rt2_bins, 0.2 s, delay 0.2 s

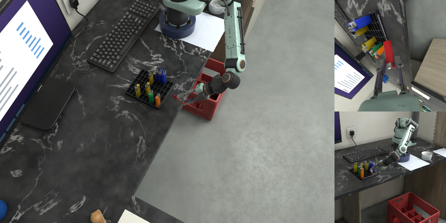R 407 220 97, 26 -66 -70, 5 74 -68, 22. Camera 905 399 991, -42 -21 -88, -45 89 0

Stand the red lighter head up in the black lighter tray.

0 120 117 132 149 87 73 252
